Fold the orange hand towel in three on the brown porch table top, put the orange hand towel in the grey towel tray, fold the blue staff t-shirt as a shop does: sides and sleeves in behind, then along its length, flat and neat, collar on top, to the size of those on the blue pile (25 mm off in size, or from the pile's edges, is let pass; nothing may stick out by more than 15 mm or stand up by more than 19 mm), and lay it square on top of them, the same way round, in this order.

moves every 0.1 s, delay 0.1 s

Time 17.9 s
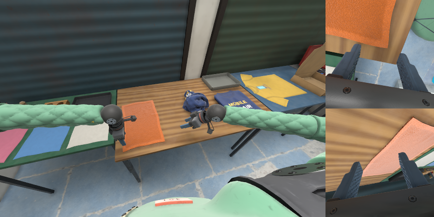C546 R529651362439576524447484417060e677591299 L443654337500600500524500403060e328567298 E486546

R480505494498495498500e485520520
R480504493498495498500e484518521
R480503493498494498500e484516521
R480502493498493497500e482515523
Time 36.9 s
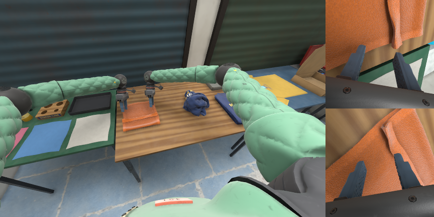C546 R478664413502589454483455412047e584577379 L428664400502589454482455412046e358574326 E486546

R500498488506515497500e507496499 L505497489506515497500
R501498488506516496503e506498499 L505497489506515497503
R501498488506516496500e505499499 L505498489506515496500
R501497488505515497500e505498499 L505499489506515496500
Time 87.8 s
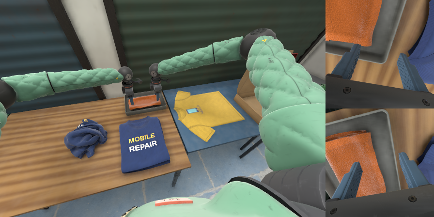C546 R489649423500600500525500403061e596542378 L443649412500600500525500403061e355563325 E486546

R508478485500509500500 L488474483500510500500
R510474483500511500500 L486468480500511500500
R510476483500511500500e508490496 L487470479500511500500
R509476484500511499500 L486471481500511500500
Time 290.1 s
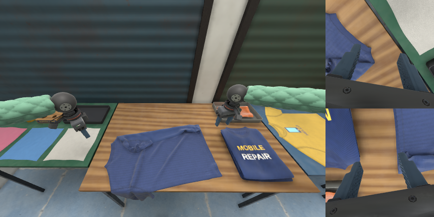C542 R588636367500600500402500482058e683549290 L393636352500600500436500577061e306553264 E500541

hold
hold
L501499499
R501500499
L501498499
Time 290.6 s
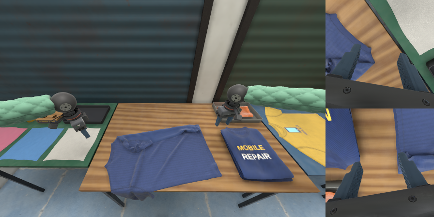C542 R588636367500600500402500482058e683549290 L393636352500600501436500577061e306553264 E500541

R501499499 L501498499
hold
R500499500501499500500
R496503503500494500500
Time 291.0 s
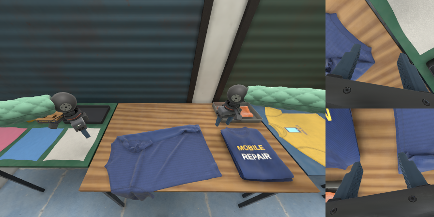C542 R588636367500600500402500482058e683549290 L393636352500600501436500577061e306553264 E500541

R493507506500488500495
R491509508500485500500
R491509508500483500493e489498521
R491508508500484500500
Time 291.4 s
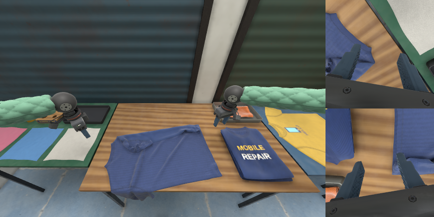C542 R585639370500600500406500467053e681549295 L393636352500600501436500577061e306553264 E500541

R491508508500485500497
R491509508500484500500
R491509507500484500497
R492509508500484501500
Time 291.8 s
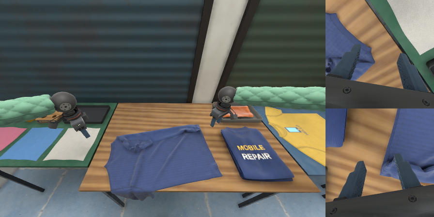C542 R581643374500600499417500445047e677549302 L393635352500600501436500577061e306553264 E500541

R491509508500484501496
R491508508500485500500e487500520
R491508508500485500497e488499519
R492508508500485500500e488502518
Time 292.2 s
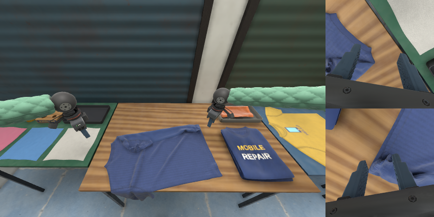C542 R576647379500600499435499424037e672549310 L393635352500600501436500577061e306553264 E500541

R492509508500484500497e489504517
R492509508501484501500e489504516
R491509508501484501496
R491510508500484500500
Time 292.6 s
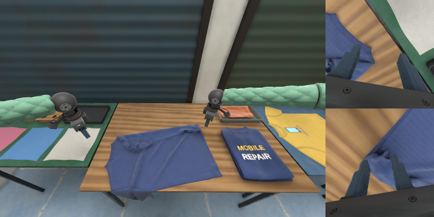C542 R573652382500600499452499412034e669551314 L393636352501600500436500577061e306553264 E500541

R492509508500485500497
R491508508500485500500
R492509508500484500497
R492509509500484500500e485503517 Le502499507
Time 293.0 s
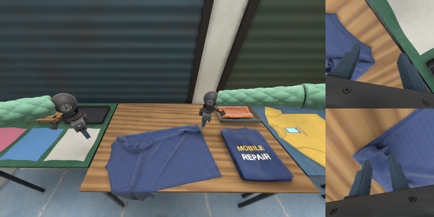C542 R568658387500600498477499403024e664554321 L393637352501600500436500577061e306553264 E500541

R492508508500484501497e486502516
R492508508500484501500 Le502502508
R491508508500484500496
R491510508500485500500
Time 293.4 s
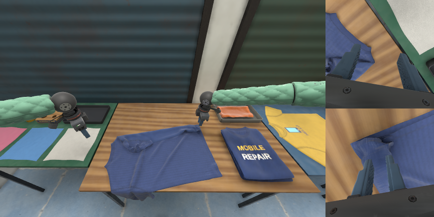C542 R565661390500600498499498400021e660553325 L393636352500600501436500577061e306552263 E500541

R491509509501485500497
R492509508501484500500
R493510507500485500500
R496514504500491501500e487506513
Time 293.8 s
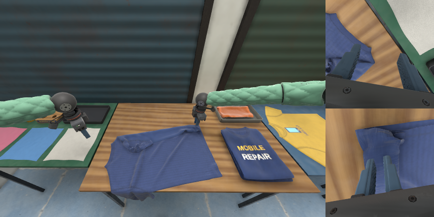C542 R561665394501600499523498403014e655556331 L393636352500600501436500577061e306553263 E500541

R499517501e490508509
R501511499e493510506
hold
hold
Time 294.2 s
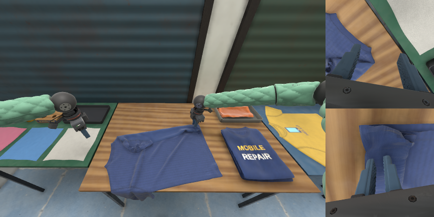C542 R559672395500600498531498405014e653558333 L393636352501600501436500577061e306553263 E500541

hold
R500504500
R500509500
R501512500
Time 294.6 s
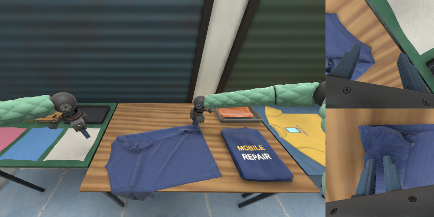C542 R559674396500600498531498405014e652560334 L393636352501600501436500577061e306553263 E500541

R501511500
R501511500
R501510500
R501506499
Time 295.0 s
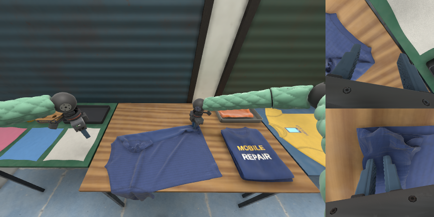C542 R559678396500600498531498405014e651562334 L393636352500600501436500577061e306553263 E500541

hold
hold
hold
R502501497500500500510
R503500494500500500519
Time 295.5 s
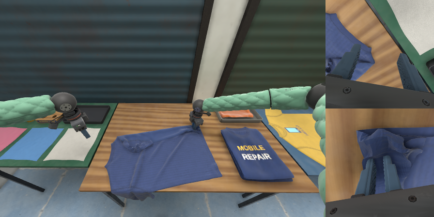C542 R559680396500600499531499405014e651563335 L393636352501600501436500577061e306553263 E500541

R503500493
R503501493500500500527
R503500493
R503500493500500499510
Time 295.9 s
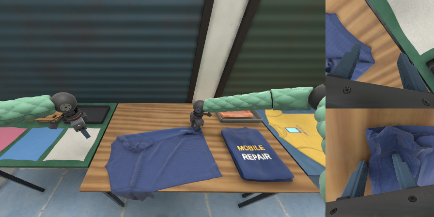C542 R560680394500600498531498405042e653563333 L393636352500600501436500577061e306553263 E500541

R503500493e497499503
R502500493500500500510
R502500493
R503500493500500500509
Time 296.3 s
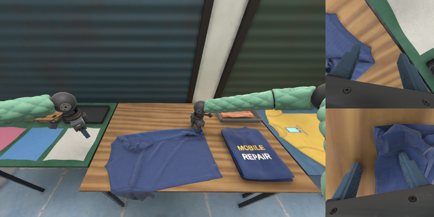C542 R561679392501600498531498405062e653562333 L393636352501600501436500577061e306553263 E500541

R503500493
R503500494500500500510
R502500494
R502499493501500500510
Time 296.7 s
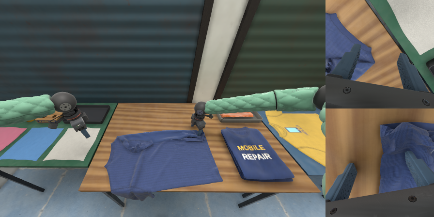C542 R562679390501600498531498405080e654562331 L393636352500600501436500577061e306553263 E500541

R503499493
R503499494500500501510
R503500494
R503500494
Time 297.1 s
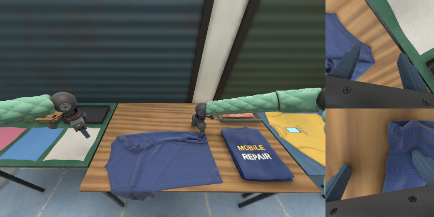C542 R562679387500600498531498405100e656562330 L393636352501600501436500577061e306553263 E500541

hold
hold
hold
R500485498
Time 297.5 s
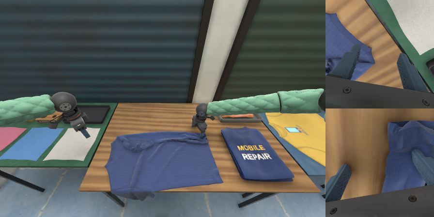C542 R563679386500600498531498405100e657562329 L393636352501600501436500577061e306553263 E500541

R501471498e502486499 Le502498508
R501465498
R501466498
R501465498
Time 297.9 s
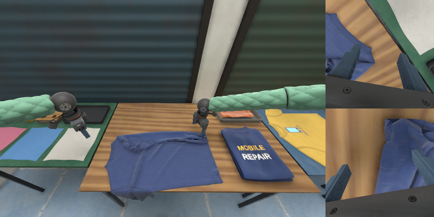C542 R563666385500600498531498405100e659555326 L393636352501600501436500577061e306553263 E500541

R501467499
R501481498e497492502
Le502497508
hold
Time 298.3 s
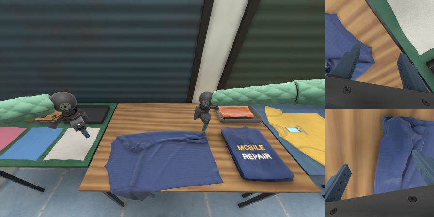C542 R563657385500600498531498405100e661550325 L393635352500600501436500577061e306552263 E500541

hold
hold
hold
R499500499500507500497 L510503503500494501500
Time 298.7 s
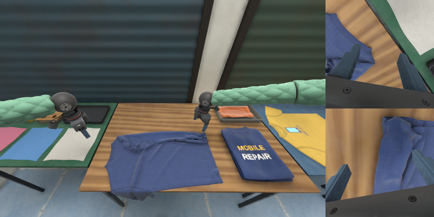C542 R563658385500600498531498405100e661551325 L393636352500600501436500577061e306553263 E500541

R497501499501514500495 L519509507500489500504
R497502499501517500500 L523511510500488500500
R497502498500517500496 L522511510500488500506
R496502497500517500500 L522510509500488500500
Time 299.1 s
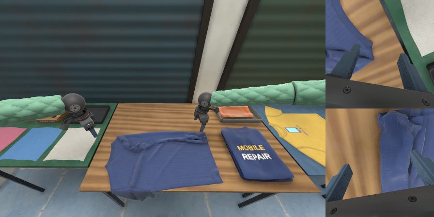C542 R561659385500600499510499401093e660552325 L401640356500600500425500566067e309551273 E500541

R496501497500517500500 L522510507500487500500
R496500497500517500500 L522511508501487500500
R497501498501517500496 L522511509501488500504e515496536
R497502498501517500500 L522511509500488500500
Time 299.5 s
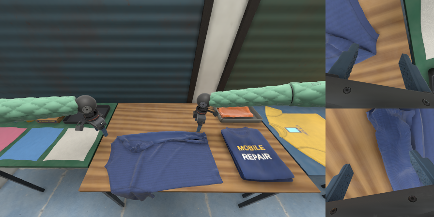C542 R559660384500600499484499401089e659554326 L410646360500600501413500550071e313550286 E500541

R497502498500517500500 L522510509500487500503
R497502497500516500500e493503507 L522511509500488500500
R496501497500517500496 L522511509500488500500
R496501498500517500500 L522510509501487499500e518501531
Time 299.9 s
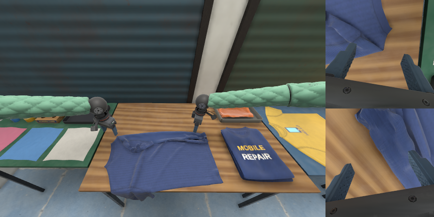C542 R557661384500600499459499409085e658554327 L419651364500600500406500533074e319550299 E500541

R496501498501517500497 L522510508501487499504e520503531
R497501497501516500500 L522511509500488500500e518504530
R497501497500516500500 L522511509500488500500
R496501498500517500500 L522510509500488500500
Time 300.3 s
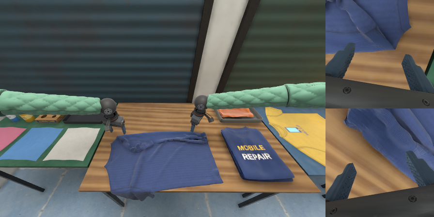C542 R555662383500600500437500423082e658556327 L429657368500600500401500513078e326552310 E500541

R496503498500517500500 L520511508500488500500
R496502498500516500500 L514509506501492500500
R496503497500516500497 L508508504501496500503
R495504497500516500497 L506508502500497500500
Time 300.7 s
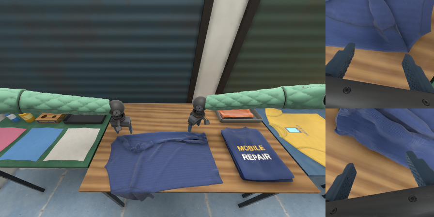C542 R553664382500600500417500444082e656559328 L436663372500600500400500498081e333555320 E500541

R495504497500516500500e493506507 L506508502500498500500
R496505498500516500500e493505507 L506508502500498500500e509505513
R496505498500515500500 L505508503501497500500e510503512
R495504498501516500500 L506508503501497500500
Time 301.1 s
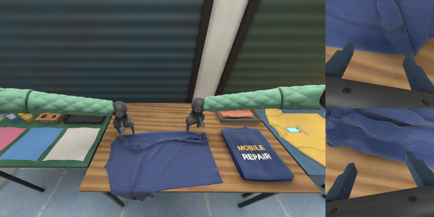C542 R551666382500600500406500466079e655560330 L439666374500600501400500494081e336556324 E500541

R496504497501515500500 L506507502500498500500
R496504497500515500500 L506507502500498500500
R496504498500516500500 L506508502500497499500
R495504498500516500500e492507507 L506508502500497499500
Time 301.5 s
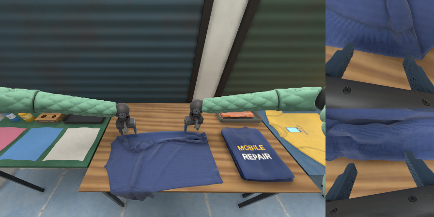C542 R549668381500600500401500486079e654562331 L441670375500600501400500491081e338558326 E500541

R496504497500514500500e492504507 L505507502500498500500
R497502498500509500500e493504506 L503504501
R499500499
hold
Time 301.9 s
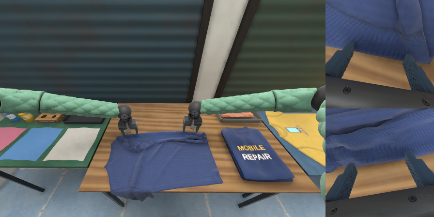C542 R548670381500600500400500504079e653564332 L443673376500600500401500488081e341560328 E500541

L500498499
R500500499 L500500499
R500508499 L500505499
R500516499 L500511499
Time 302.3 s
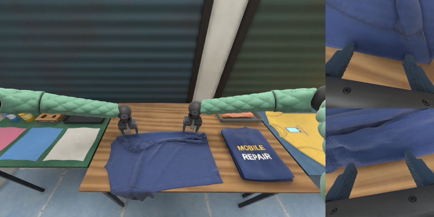C542 R548671381500600500400500503079e653564332 L443673376500600500401500488081e341560328 E500541

R500520500 L500514500
R500519499 L500513500
R501511498 L500507499501499500497
L501501498500499500496
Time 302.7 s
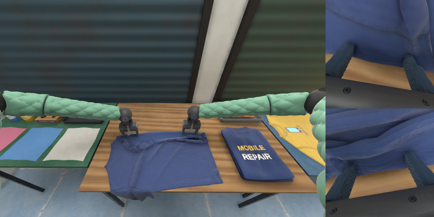C542 R548679381500600500400500503079e651569333 L443679376500600500401500488081e342563329 E500541

L500500498500500500509
L500500499
hold
hold
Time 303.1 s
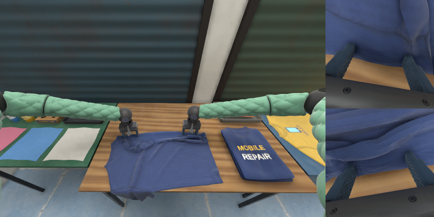C542 R548679381500600500400500503079e651569333 L443679376500600501401500488080e342564329 E500541

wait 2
R501500502 L500500502
R501501504 L500500505
R500501505 L500500506
R500501506 L500501507
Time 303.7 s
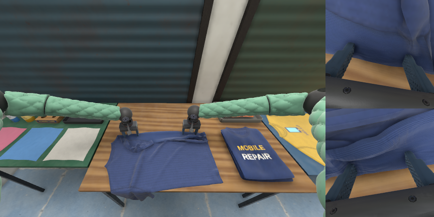C542 R548679382500600500400500503079e651569333 L443679378500600501401500488080e342564330 E500541

R500501509 L500501511e509500509
R501501513e490499509 L500500515500501500500
R501501515e490499509 L500500517500502500500
R500501515 L499500518
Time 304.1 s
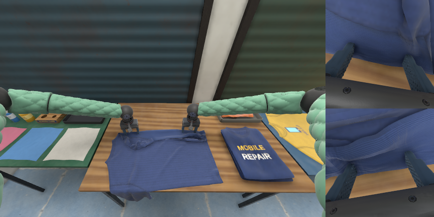C542 R548679387499600500400499503079e649569335 L443679383500600500401500489080e344563332 E500541

R500501515 L499500517501501500500
R500501515501499499500 L499500517501502500500
R500501515 L500500516
R500501515 L500500517500501500500
